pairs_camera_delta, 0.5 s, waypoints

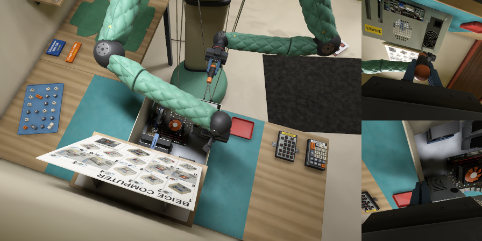R 142 85 1012, 1 36 93, -96 -26 11, 3. L 157 -246 1142, -29 89 -34, 96 27 -8, 29. Base. Camera 1138, -1 -36 -93

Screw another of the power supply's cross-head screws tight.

R: position x=+0 y=-1 z=+0 rotation rx=+0.2 ry=-0.1 rz=+0.0 grip=-3 | L: position x=-1 y=+2 z=+0 rotation rx=-19.1 ry=+60.0 rz=-22.7 grip=-28 | base forward=+0 left=+0 turn_left=+0.0
